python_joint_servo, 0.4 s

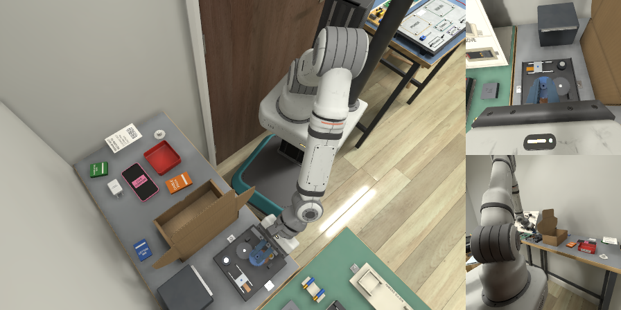R joints -30 32 116 84 -28 131, 618 199 941, 67 -16 -72, -23 -97 0, 13. Torso joints 511. Camera 785 235 1819, -39 -30 -87, -60 80 0
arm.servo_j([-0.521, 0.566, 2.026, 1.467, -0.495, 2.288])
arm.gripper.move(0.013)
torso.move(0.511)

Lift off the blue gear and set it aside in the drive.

arm.servo_j([-0.536, 0.688, 1.895, 1.493, -0.502, 2.272])
arm.gripper.move(0.000)
